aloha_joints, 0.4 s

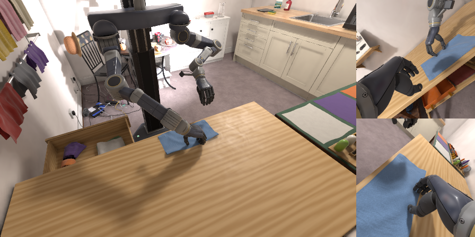R joints 2 72 -81 28 110 -65 -75, 607 25 795, 0 1 -100, 1 100 1, 45, tips 15 17 124, 21 76 125, 3 76 125, -13 77 122, -28 79 109. L joints 87 62 -122 129 -6 -47 66, 436 185 872, 42 -8 -91, -89 16 -42, 30, tips 14 -24 125, 21 -69 125, 4 -70 126, -13 -70 122, -28 -71 109. Torso joints 530. Base. Camera 1077 -262 1449, -68 30 -67, 43 90 -3
[1.517, 1.078, -2.133, 2.259, -0.101, -0.812, 1.155, 0.31, 0.014, -0.024, 0.125, 0.021, -0.069, 0.125, 0.004, -0.070, 0.126, -0.013, -0.070, 0.122, -0.028, -0.071, 0.109, 0.036, 1.261, -1.409, 0.497, 1.922, -1.127, -1.306, 0.47, 0.015, 0.017, 0.124, 0.021, 0.076, 0.125, 0.003, 0.076, 0.125, -0.013, 0.077, 0.122, -0.028, 0.079, 0.109, 0.530, 0.000, 0.000, 0.000]

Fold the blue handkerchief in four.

[1.515, 1.079, -2.131, 2.258, -0.098, -0.812, 1.155, 0.31, 0.015, -0.024, 0.125, 0.021, -0.069, 0.125, 0.004, -0.070, 0.126, -0.013, -0.070, 0.122, -0.028, -0.072, 0.109, 0.025, 1.257, -1.405, 0.479, 1.924, -1.128, -1.316, 0.38, 0.015, 0.025, 0.123, 0.021, 0.072, 0.125, 0.004, 0.074, 0.125, -0.013, 0.071, 0.122, -0.028, 0.074, 0.109, 0.529, 0.000, 0.000, 0.000]
